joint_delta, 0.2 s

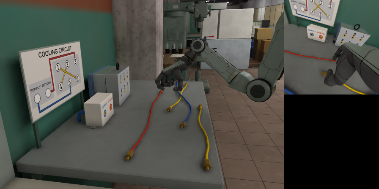R joints -13 9 116 27 -92 -3, 525 237 943, -18 29 -94, 85 52 0, 27, tips 22 25 128, 22 88 130, 8 53 89, -13 48 80. Torso joints 670. Base. Camera -287 989 1277, 77 -56 -30, -59 -80 -3

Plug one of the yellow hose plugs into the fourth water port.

R500503505500492504501t500500500i500500500m499500500r500500500 T475 B500500500
